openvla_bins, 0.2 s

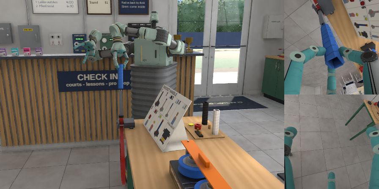R -429 -293 1779, -26 76 -59, -92 -2 38, 142, tips 0 -82 147, 71 41 147, -71 41 147. L -140 -174 1499, 9 99 -9, 99 -8 13, 30, tips 0 24 146, 19 -11 146, -19 -11 146. Base. Camera 598, -1 -97 -25

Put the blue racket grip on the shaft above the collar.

128 128 128 128 128 128 255 128 128 128 128 128 128 128 128 128 127 130 128 137 125 127 26 128 128 128 128 128 128 128 128 128 128 128 128
